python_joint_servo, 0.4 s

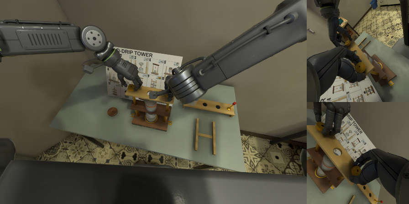R joints 128 18 -131 136 56 -60 123, 403 -41 282, 0 -1 -100, 100 10 0, 31, tips 13 17 105, 20 60 106, 6 61 106, -8 36 48, -18 35 43. L joints 107 49 -116 110 128 -51 -61, 432 112 284, 3 1 -100, 23 97 2, 31, tips 12 -18 104, 20 -61 105, 6 -61 106, -9 -36 47, -19 -35 43. Torso joints 766. Base. Head 3 59. Camera 122 5 681, 52 3 -85, 5 -100 0
right.servo_j([2.228, 0.306, -2.282, 2.376, 0.985, -1.053, 2.139])
right.gripper.move(0.031)
right.move_thumb(0.013, 0.017, 0.105)
right.move_index(0.020, 0.060, 0.106)
right.move_middle(0.006, 0.061, 0.106)
right.move_ring(-0.008, 0.036, 0.048)
right.move_little(-0.018, 0.035, 0.043)
left.servo_j([1.872, 0.851, -2.023, 1.927, 2.227, -0.883, -1.058])
left.gripper.move(0.031)
left.move_thumb(0.012, -0.018, 0.104)
left.move_index(0.020, -0.061, 0.105)
left.move_middle(0.006, -0.061, 0.106)
left.move_ring(-0.009, -0.036, 0.047)
left.move_little(-0.019, -0.035, 0.043)
torso.move(0.766)
base.move(0.000, 0.000, 0.000)
head.move(0.051, 1.021)

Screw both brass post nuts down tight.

right.servo_j([2.137, 0.621, -2.281, 2.339, 0.948, -0.613, 1.201])
right.gripper.move(0.033)
right.move_index(0.020, 0.063, 0.105)
right.move_middle(0.006, 0.063, 0.105)
right.move_ring(-0.008, 0.035, 0.053)
right.move_little(-0.018, 0.033, 0.048)
left.servo_j([2.251, 0.802, -2.472, 2.219, 1.530, -0.366, 0.268])
left.gripper.move(0.034)
left.move_thumb(0.013, -0.017, 0.104)
left.move_index(0.020, -0.063, 0.105)
left.move_middle(0.006, -0.064, 0.105)
left.move_ring(-0.009, -0.034, 0.055)
left.move_little(-0.018, -0.033, 0.049)
